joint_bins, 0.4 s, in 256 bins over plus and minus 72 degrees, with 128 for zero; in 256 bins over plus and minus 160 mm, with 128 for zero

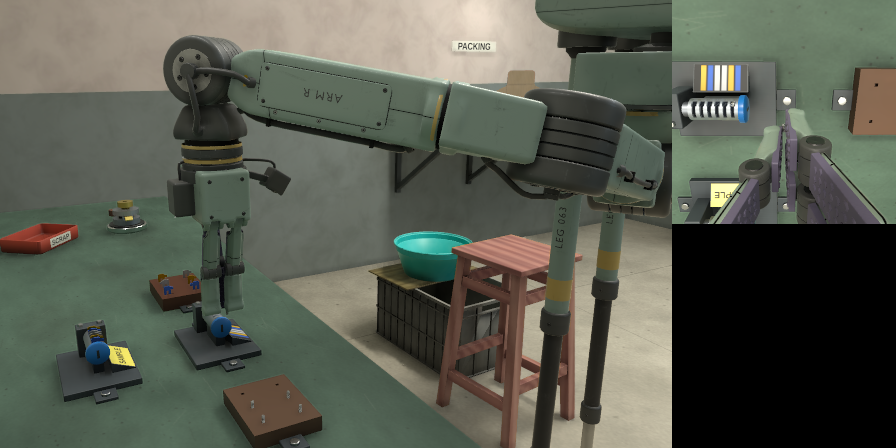R joints -12 103 84 71 80 100 138, 779 -252 909, 0 0 -100, 32 95 1, 2. Torso joints 583. Camera 1151 275 1158, -71 -66 -25, -68 73 0

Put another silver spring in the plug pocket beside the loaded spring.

134 127 129 130 128 126 120 0 128
